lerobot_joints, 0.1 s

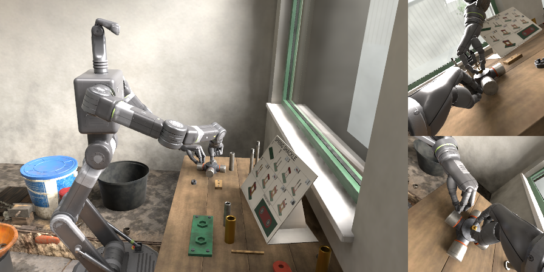R joints 70 19 -88 68 98 -50 -44, 510 2 60, 0 -1 -100, 12 99 -1, 0, tips 15 39 123, 16 62 125, 7 44 71, -10 40 63, -21 39 56. L joints 27 40 -68 104 -28 -31 88, 456 57 24, 43 -36 -83, -80 27 -53, 0, tips 14 -40 123, 23 -49 125, 6 -49 125, -10 -41 60, -21 -40 54. Torso joints 391. Base. Camera 295 -1535 739, 10 94 -33, 99 -10 3
{"right_j1.pos": 69.8, "right_j2.pos": 19.3, "right_j3.pos": -87.6, "right_j4.pos": 67.9, "right_j5.pos": 98.3, "right_j6.pos": -50.1, "right_j7.pos": -44.2, "right_grip.pos": 0, "right_thumb_x.pos": 15.1, "right_thumb_y.pos": 38.5, "right_thumb_z.pos": 123.2, "right_index_x.pos": 16.0, "right_index_y.pos": 62.2, "right_index_z.pos": 124.8, "right_middle_x.pos": 6.6, "right_middle_y.pos": 43.9, "right_middle_z.pos": 70.8, "right_ring_x.pos": -10.2, "right_ring_y.pos": 39.8, "right_ring_z.pos": 62.8, "right_little_x.pos": -21.4, "right_little_y.pos": 39.3, "right_little_z.pos": 56.5, "left_j1.pos": 27.1, "left_j2.pos": 40.0, "left_j3.pos": -68.2, "left_j4.pos": 104.2, "left_j5.pos": -28.3, "left_j6.pos": -31.0, "left_j7.pos": 87.8, "left_grip.pos": 0, "left_thumb_x.pos": 14.4, "left_thumb_y.pos": -40.5, "left_thumb_z.pos": 123.5, "left_index_x.pos": 23.4, "left_index_y.pos": -49.3, "left_index_z.pos": 125.1, "left_middle_x.pos": 5.8, "left_middle_y.pos": -49.4, "left_middle_z.pos": 125.0, "left_ring_x.pos": -9.6, "left_ring_y.pos": -40.8, "left_ring_z.pos": 60.2, "left_little_x.pos": -21.3, "left_little_y.pos": -40.0, "left_little_z.pos": 54.5, "t1.pos": 391.3, "forward.pos": 0.0, "left.pos": 0.0, "turn_left.pos": 0.0}

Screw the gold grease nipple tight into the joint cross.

{"right_j1.pos": 71.8, "right_j2.pos": 22.7, "right_j3.pos": -93.2, "right_j4.pos": 78.2, "right_j5.pos": 80.3, "right_j6.pos": -40.8, "right_j7.pos": -8.5, "right_grip.pos": 0, "right_thumb_x.pos": 17.2, "right_thumb_y.pos": 54.5, "right_thumb_z.pos": 117.2, "right_index_x.pos": 18.4, "right_index_y.pos": 45.5, "right_index_z.pos": 118.8, "right_middle_x.pos": 6.6, "right_middle_y.pos": 44.0, "right_middle_z.pos": 67.8, "right_ring_x.pos": -10.2, "right_ring_y.pos": 39.9, "right_ring_z.pos": 60.0, "right_little_x.pos": -20.4, "right_little_y.pos": 40.4, "right_little_z.pos": 54.8, "left_j1.pos": 27.0, "left_j2.pos": 40.0, "left_j3.pos": -68.1, "left_j4.pos": 104.2, "left_j5.pos": -28.4, "left_j6.pos": -31.0, "left_j7.pos": 87.9, "left_grip.pos": 0, "left_thumb_x.pos": 14.4, "left_thumb_y.pos": -43.0, "left_thumb_z.pos": 122.1, "left_index_x.pos": 23.6, "left_index_y.pos": -47.8, "left_index_z.pos": 124.1, "left_middle_x.pos": 5.4, "left_middle_y.pos": -48.8, "left_middle_z.pos": 124.9, "left_ring_x.pos": -9.7, "left_ring_y.pos": -41.0, "left_ring_z.pos": 60.0, "left_little_x.pos": -20.9, "left_little_y.pos": -40.0, "left_little_z.pos": 54.5, "t1.pos": 391.7, "forward.pos": 0.1, "left.pos": 0.0, "turn_left.pos": 0.0}
